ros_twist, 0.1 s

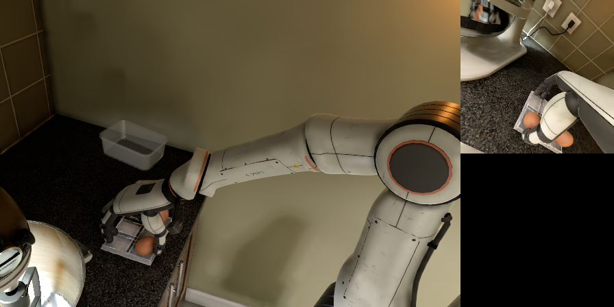R 519 -150 948, 2 0 -100, 100 -1 2, 98, tips 22 7 177, 33 126 178, 9 126 178, -14 57 94, -30 56 85. Camera 282 359 1651, 8 -81 -59, -96 -23 17

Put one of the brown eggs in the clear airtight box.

twist: {linear: {x: -0.021, y: -0.003, z: 0.005}, angular: {x: 0.00, y: 0.00, z: 0.11}}
gripper: {position: 0.079}
thumb: {thumb_x: 0.001, thumb_y: 0.027, thumb_z: 0.001}
index: {index_x: 0.000, index_y: -0.043, index_z: 0.000}
middle: {middle_x: 0.000, middle_y: -0.040, middle_z: 0.000}
ring: {ring_x: 0.000, ring_y: 0.000, ring_z: 0.000}
little: {little_x: 0.000, little_y: 0.000, little_z: 0.000}
